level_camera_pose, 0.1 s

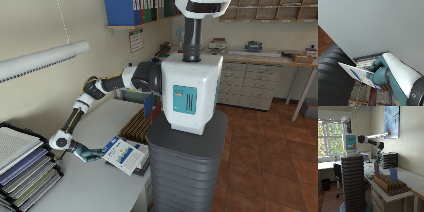R -334 696 677, 98 11 16, -13 99 11, 0, tips 16 39 124, 21 53 126, 4 52 125, -12 50 121, -26 52 107. Base. Camera 864, -2 51 86, 100 4 0
R417674419598511516487599511000t500500500i500500500m500500500r500500500l500500500 B500500500

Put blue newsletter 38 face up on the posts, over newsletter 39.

R420679435598504520496600503000t503535481i497476488m500495498r501496498
